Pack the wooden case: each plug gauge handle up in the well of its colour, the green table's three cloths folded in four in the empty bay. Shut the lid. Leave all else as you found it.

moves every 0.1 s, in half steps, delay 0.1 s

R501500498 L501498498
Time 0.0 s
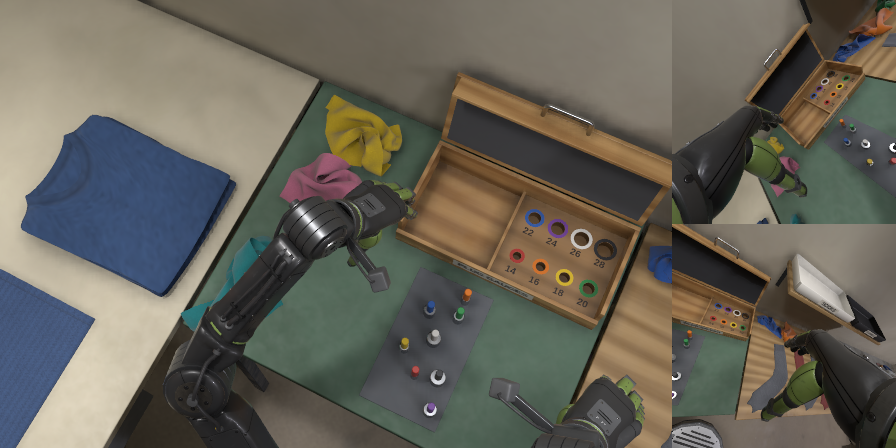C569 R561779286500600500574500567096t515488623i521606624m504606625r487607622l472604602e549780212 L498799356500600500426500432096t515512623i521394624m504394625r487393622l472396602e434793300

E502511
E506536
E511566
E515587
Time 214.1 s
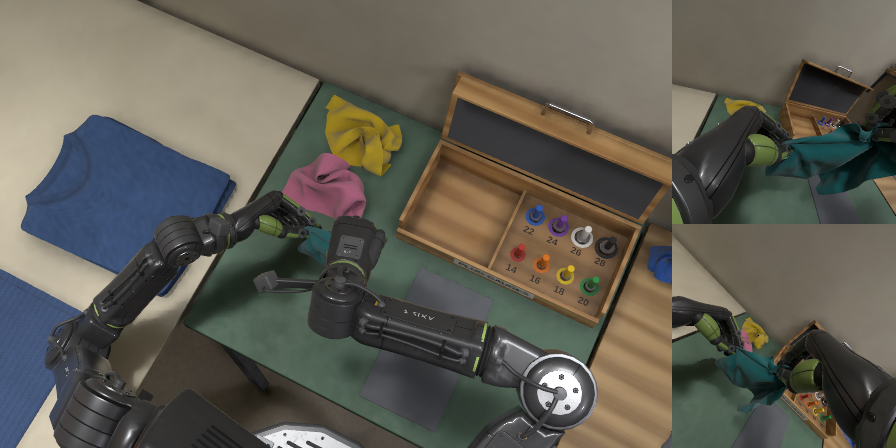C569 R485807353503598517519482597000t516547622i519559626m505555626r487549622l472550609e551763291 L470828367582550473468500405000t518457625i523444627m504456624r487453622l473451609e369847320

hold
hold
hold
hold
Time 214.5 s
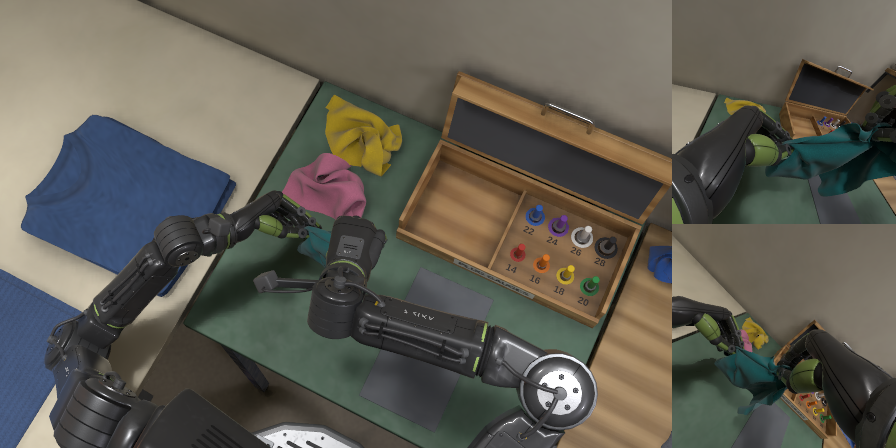C569 R485807353503598517519482597000t516547622i519559626m505555626r487549622l472550609e551763291 L470828367582550473468500405000t518457625i523444627m504456624r487453622l473451609e369847320

hold
hold
hold
hold
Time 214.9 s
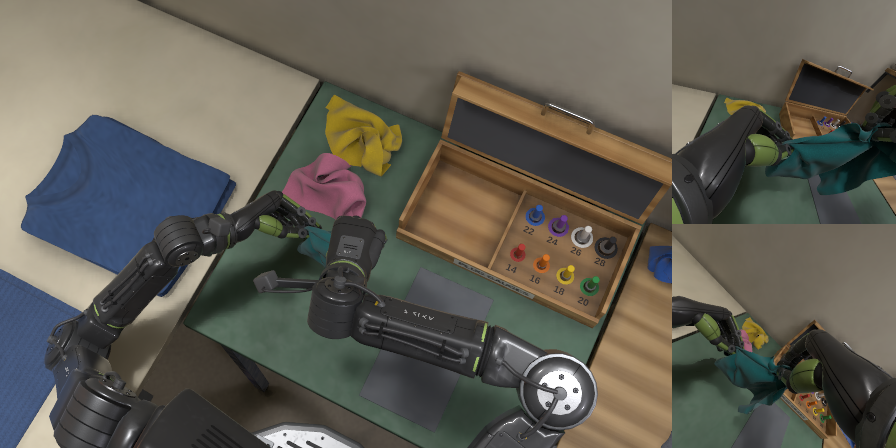C569 R485807353503598517519482597000t516547622i519559626m505555626r487549622l472550609e551763291 L470828367582550473468500405000t518457625i523444627m504456624r487453622l473451609e369847320

hold
L499498498t502466482i497523490m501506496
L499500498t501474488i497519493m501504498
L498502501t500479491i498516494m501502499
L498502501t500483493i499515494
L497502499t499486494i499513495m500502499
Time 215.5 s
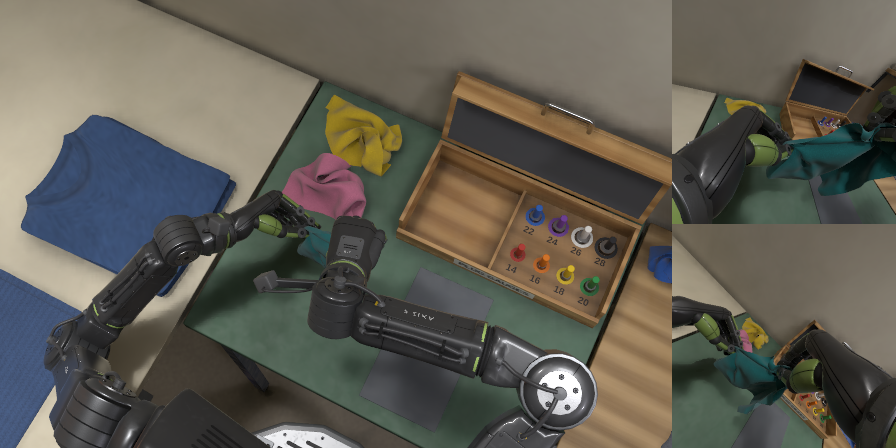C569 R485807353503598517519482597000t516547622i519559626m505555626r487549622l472550609e551763291 L469828368582550473468500405000t518457625i521443627m505455624r487453622l473451609e369847320

L497502499t498488496i499512496m499501500
L497502499t498489496i499511496
L497502499t498490497
L497502499i499510497
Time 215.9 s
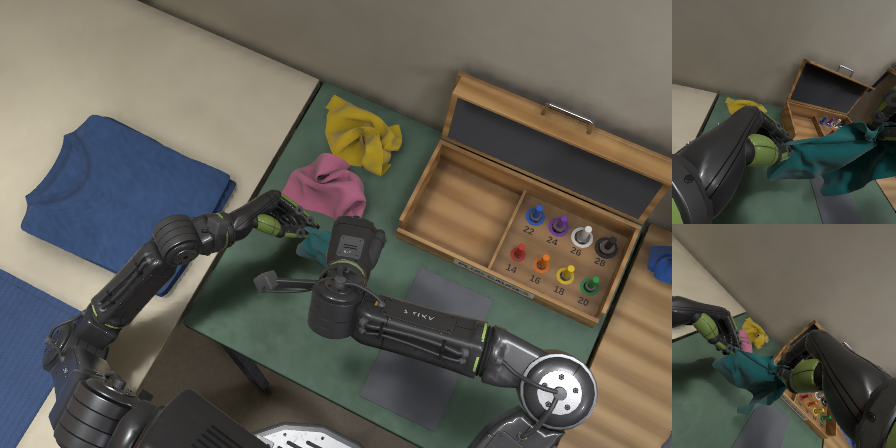C569 R485807353503598517519482597000t516547622i519559626m505555626r487549622l472550609e551763291 L469829368582550473468500405000t518457625i521443627m504456624r487453622l473451609e368847320

L498500501t498491497
L498500501
Lt498491497i499509497
Lt498491497m500499500
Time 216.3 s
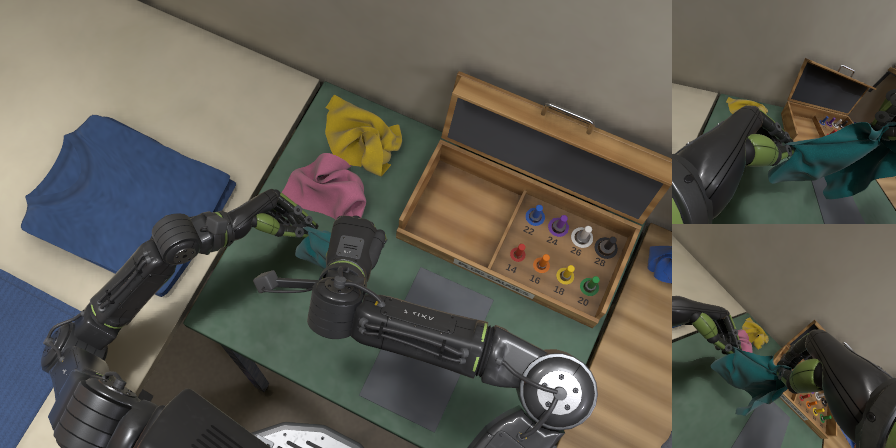C569 R485807353503598517519482597000t516547622i519559626m505555626r487549622l472550609e551763291 L468830369582550473468500405000t518458625i521444627m504456624r487453622l473451609e368847319

hold
Lt498492497
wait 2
L499500498
L497502499t498493498i500508498
L496502501
L496502501t497494498i499507498
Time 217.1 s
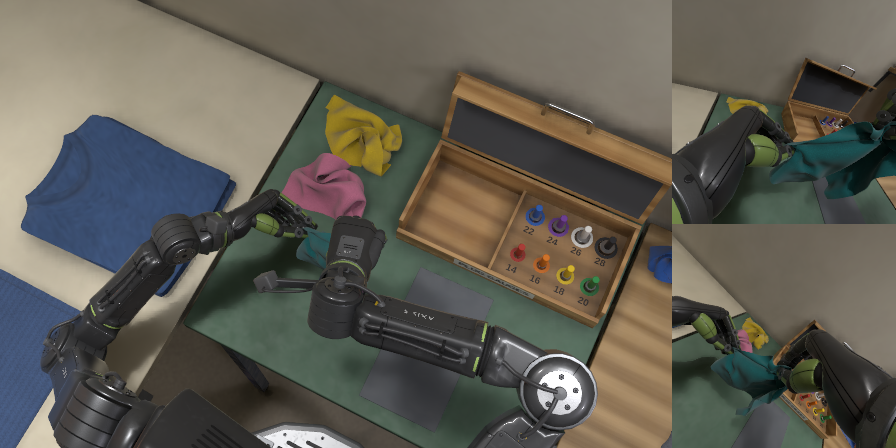C569 R485807353503598517519482597000t516547622i519559626m505555626r487549622l472550609e551763291 L468830369582550473468500405000t518458625i521444627m504455624r487453622l473451609e367847319

hold
hold
hold
Lm500499501
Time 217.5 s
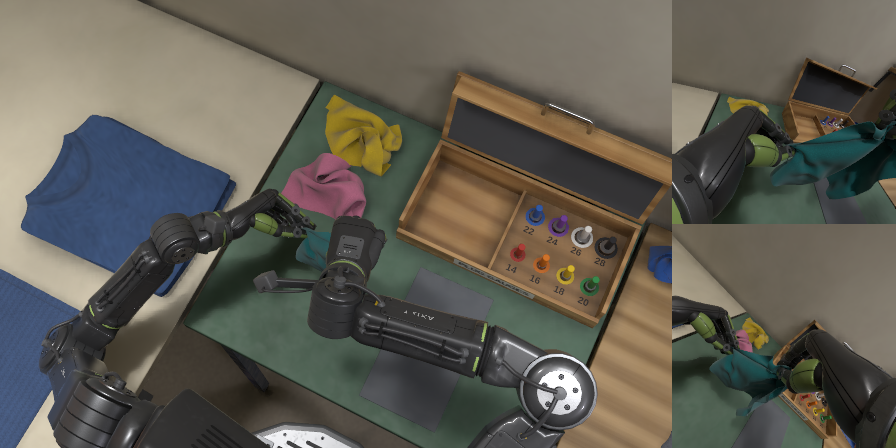C569 R485807353503598517519482597000t516547622i519559626m505555626r487549622l472550609e551763291 L467831369582550473468500405000t518459625i521445627m504455624r487453622l473451609e367847319

Li500506498
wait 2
L500500500
L498502501
L496504501
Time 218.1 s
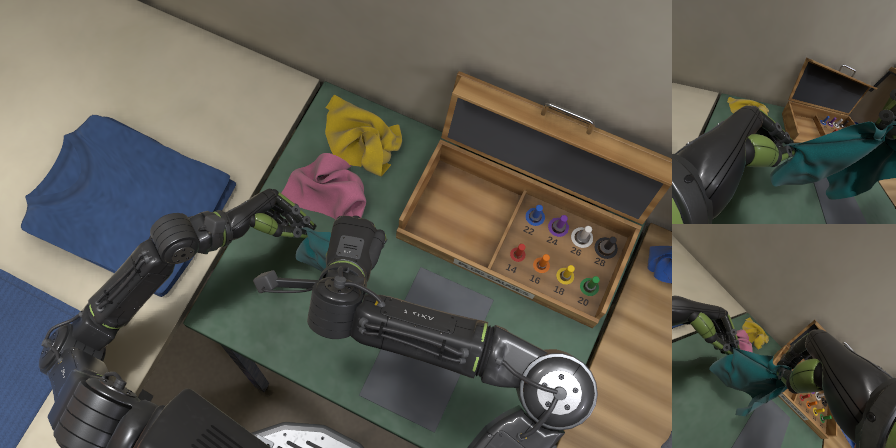C569 R485807353503598517519482597000t516547622i519559626m505555626r487549622l472550609e551763291 L467831369582550473468500405000t518459625i522445627m504454625r487453622l473451609e367847319

L496504501
hold
hold
hold
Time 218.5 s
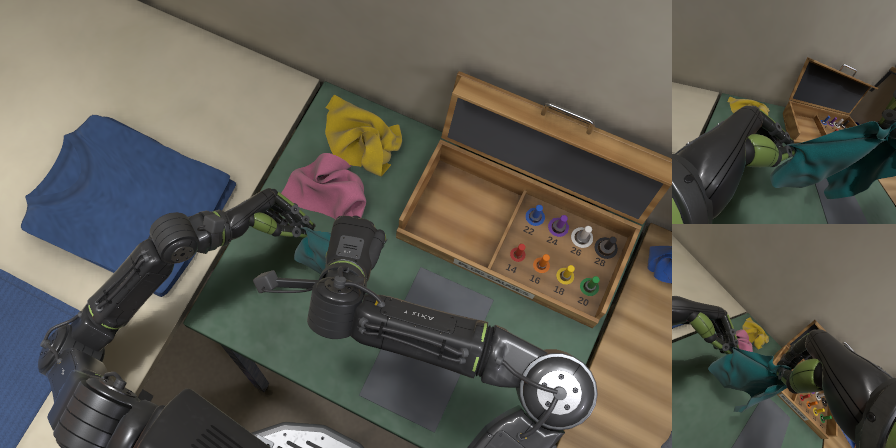C569 R485807353503598517519482597000t516547622i519559626m505555626r487549622l472550609e551763291 L467831370582550472468500405000t518459625i522445627m504454625r487453622l473451609e366847319

hold
hold
hold
hold
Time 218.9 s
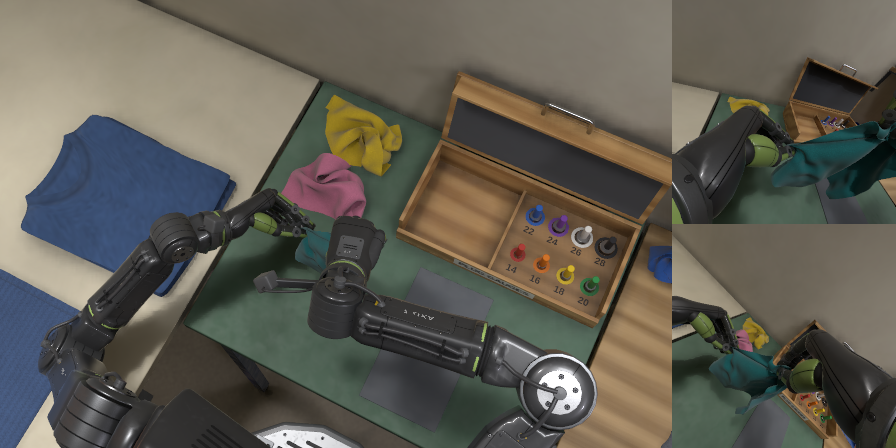C569 R485807353503598517519482597000t516547622i519559626m505555626r487549622l472550609e551763291 L467831370582550472468500405000t518459625i522445627m504454625r487453622l473451609e366847319

L497502499
L497504502
L497504502
L497502502
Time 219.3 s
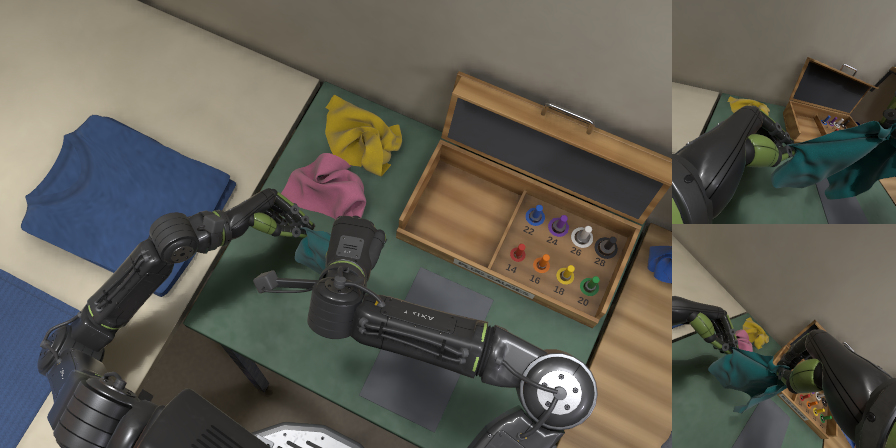C569 R485807353503598517519482597000t516547622i519559626m505555626r487549622l472550609e551763291 L467832370582550472468500405000t518459625i522445627m504454625r487453622l473451609e366847318

L496502501
hold
hold
hold
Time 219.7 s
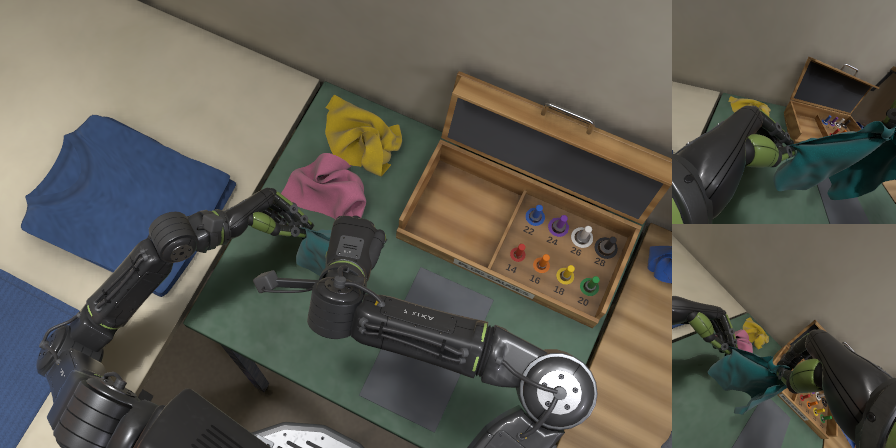C569 R485807353503598517519482597000t516547622i519559626m505555626r487549622l472550609e551763291 L466832370582550472468500405000t518459626i522445627m504454625r487453622l473451609e366847318

hold
hold
hold
hold
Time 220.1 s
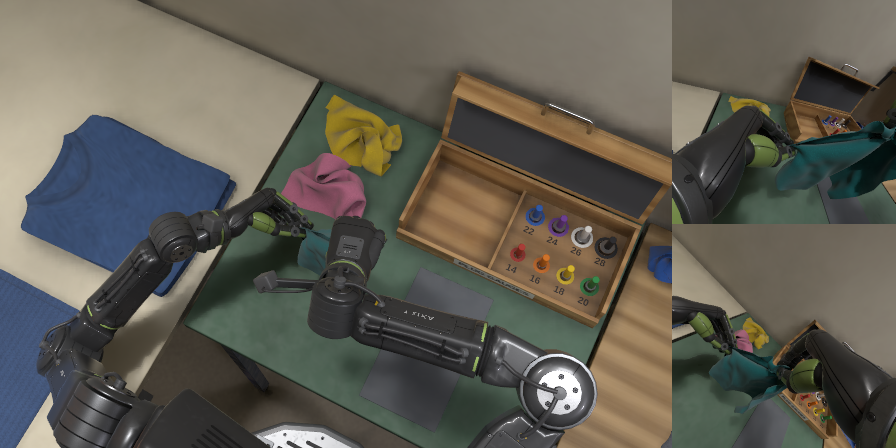C569 R485807353503598517519482597000t516547622i519559626m505555626r487549622l472550609e551763291 L466832370582550472468500405000t518459626i522445627m504454625r487453622l473451609e366847318

L497500499
L497502502
L497504502
L497504502t497493498
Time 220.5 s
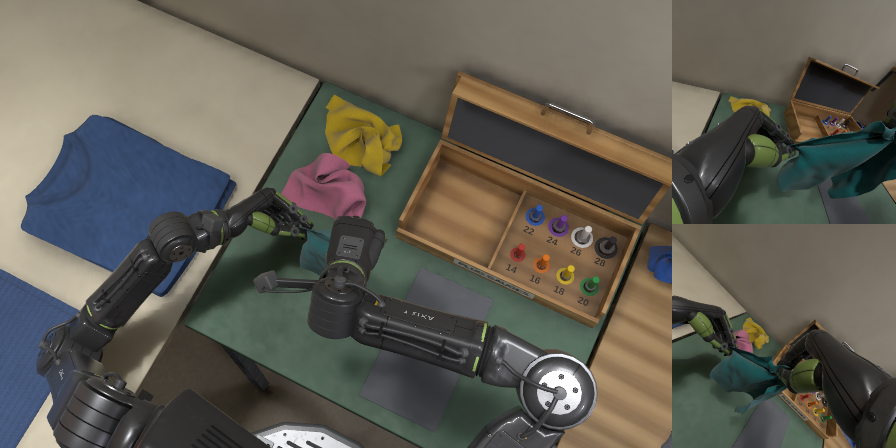C569 R485807353503598517519482597000t516547622i519559626m505555626r487549622l472550609e551763291 L466833371582550472468500405000t518460626i522446627m504454625r487453622l473451609e366847318

hold
hold
hold
hold
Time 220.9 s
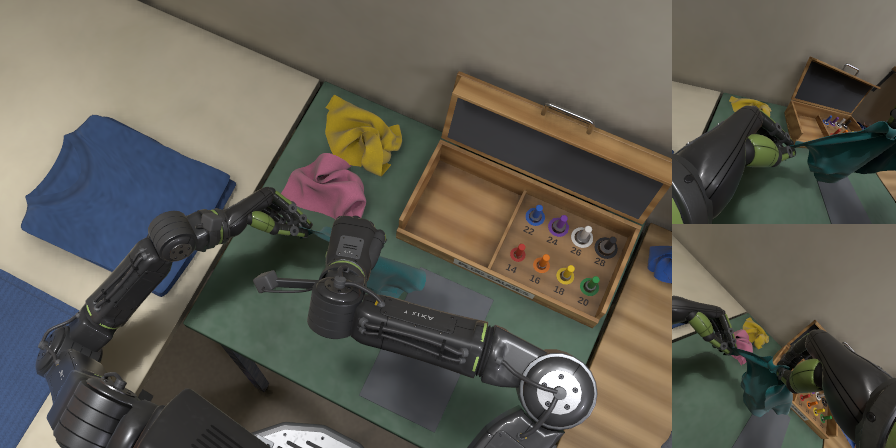C569 R485807353503598517519483597000t516547622i519559626m505555626r487549622l472550609e551763291 L466833371582550472468500405000t518460626i522446627m504453626r487453622l473451609e366847318

hold
hold
hold
hold
